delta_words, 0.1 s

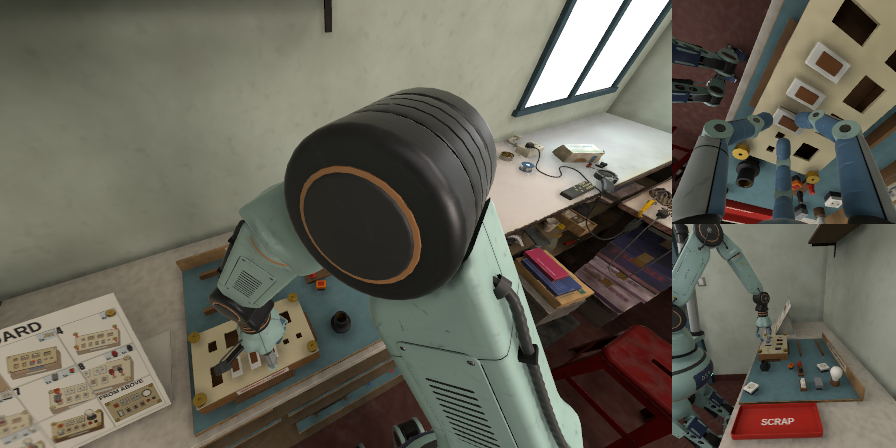R -153 627 233, 0 100 3, -43 -2 90, 30, tips 0 -23 146, 20 11 146, -20 11 146. Base. Camera 732, 0 70 71, 100 0 0

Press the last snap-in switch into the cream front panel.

R away 1 close 1t500502501i499499500m501500501 B500500500
